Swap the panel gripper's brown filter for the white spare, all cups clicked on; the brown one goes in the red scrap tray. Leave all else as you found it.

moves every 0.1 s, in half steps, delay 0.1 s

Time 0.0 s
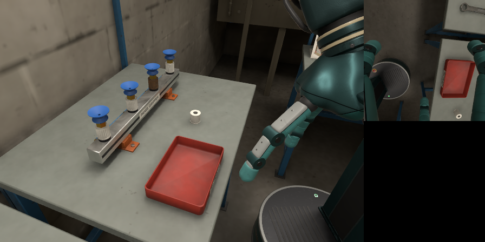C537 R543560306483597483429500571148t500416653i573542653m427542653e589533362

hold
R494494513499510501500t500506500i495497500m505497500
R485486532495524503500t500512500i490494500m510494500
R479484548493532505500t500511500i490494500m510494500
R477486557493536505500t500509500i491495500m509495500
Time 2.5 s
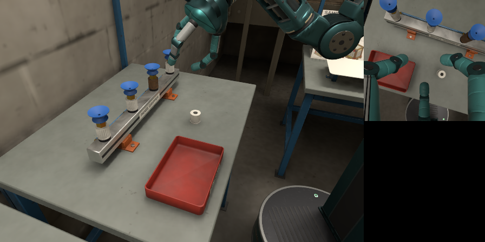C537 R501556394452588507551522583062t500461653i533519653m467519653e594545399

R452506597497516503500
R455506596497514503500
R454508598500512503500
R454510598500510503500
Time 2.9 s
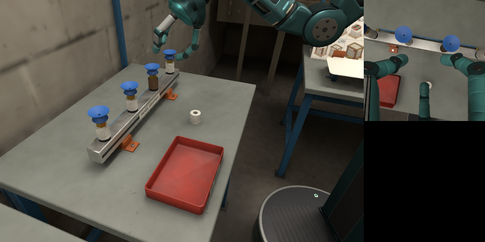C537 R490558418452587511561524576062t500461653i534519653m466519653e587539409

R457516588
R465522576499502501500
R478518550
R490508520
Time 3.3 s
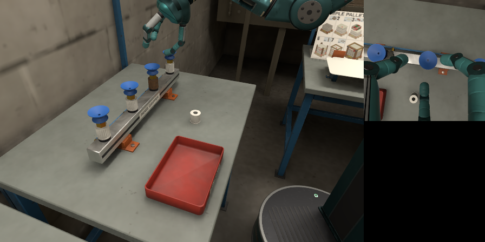C537 R483562434452587511562525574062t500461653i534519653m466519653e582532417

hold
R501498499
hold
hold
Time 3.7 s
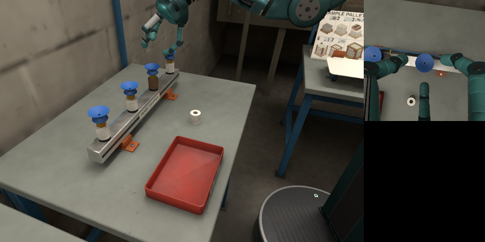C537 R482562434451587511562525574062t500461653i534519653m466519653e582532418

R500502500500502500500
R500512500e500512497
R499526499e500526500
R500536500e499538501
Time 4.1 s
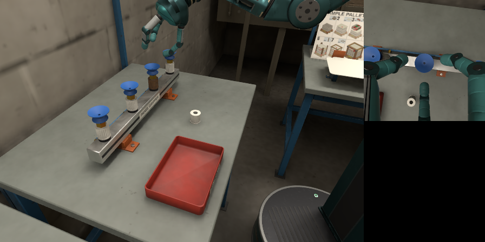C537 R482565434451587512563525574062t500461653i534519653m466519653e582534417

R500532500e500536500
R500520500e500522500
hold
hold
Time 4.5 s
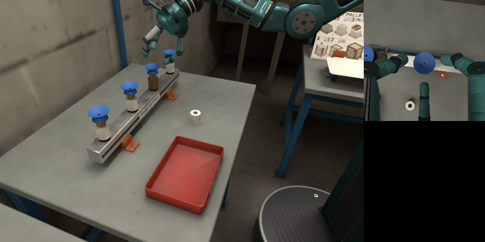C537 R482569434451587512563525574062t500461653i534519653m466519653e582539417

R500502500
R497522500t500499500i501501500m499501500
R493544502
R489560501501498499500
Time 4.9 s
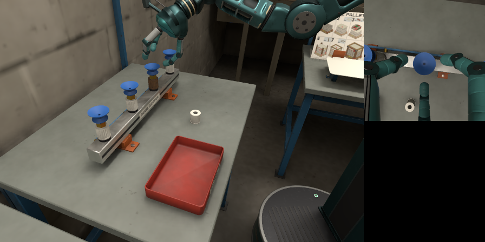C537 R482574434451587512563525574063t500460653i534520653m466520653e582539417

R487560502t500503500i497498500m503498500
R487548502500500500500t500509500i492495500m508495500
R492536503t500504499i495497499m505497499
R496520502t500515495i481489493m519489493
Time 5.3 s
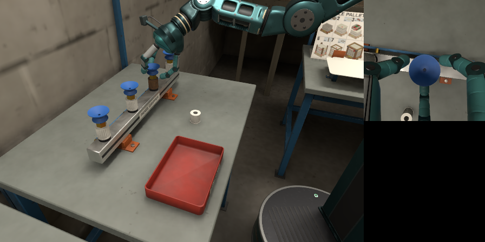C537 R479584435452587512563525574051t500466652i529517653m471517653e580537418

Rt500504500i497498500m503498500
Ri499499501m501499501
Rt500503500i496497500m504498500
Rt500520492i475486487m524486487
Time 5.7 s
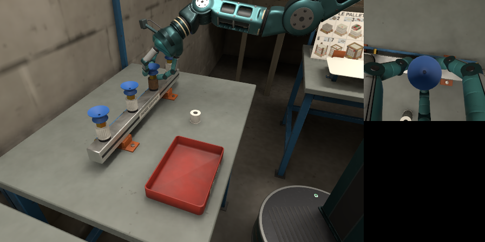C537 R479585435452587512563525574039t500471652i524514652m477513651e580537418

Rt500532483i462478473m537478473
Rt500531482i464479471m536479472
Rt500529483i465480472
Rt500528484
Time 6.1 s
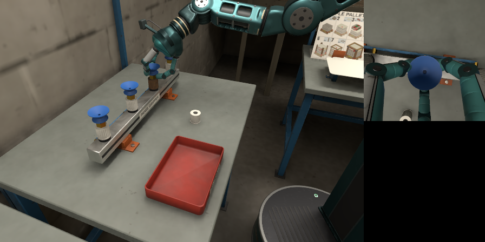C537 R479585435453587513563523574029t500476650i519511650m481511650e579537418

hold
hold
R500488500
R500476500
R500462500
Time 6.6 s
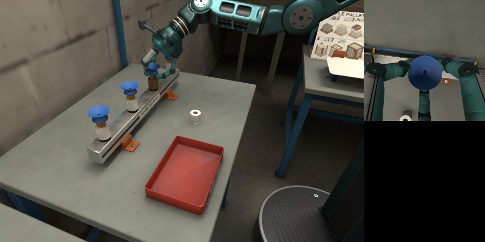C537 R479585435454588513563522574027t500477650i518511650m482511650e579537418

R501456499
R501464499
R499472499
R497482500
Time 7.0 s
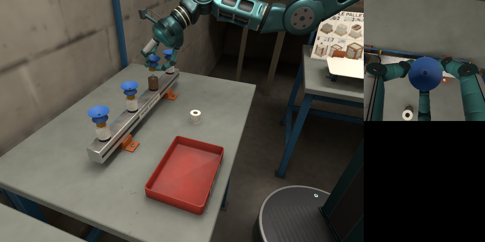C537 R479577435452587512563524574026t500478649i518510649m482510650e580537418

hold
hold
Rt500526486i465481473m535481471
R504500498
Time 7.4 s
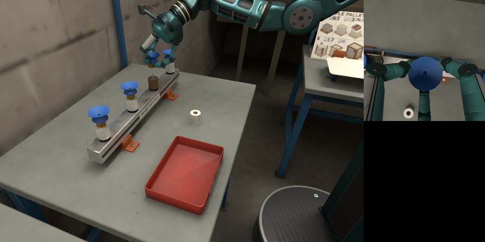C537 R479575435452587512563525574026t500478649i518510649m482510650e579537418

R517502493
R535510488501500499500i465481473m536481471
R551534481502500494500i465481473m536481471
R560560478504498493500i465481473m536481470
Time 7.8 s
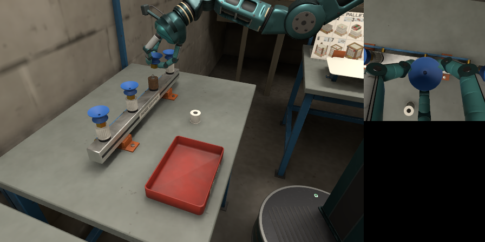C537 R484577433452587513563524574026t500478649i518510649m482510650e585543416

R557580478502498491500t500525486i465481473m536481470
R551588481502500491500i465482473m536481470
R540594485504500493500i465482473m536481470
R532594488504498493500i465482473m536481470
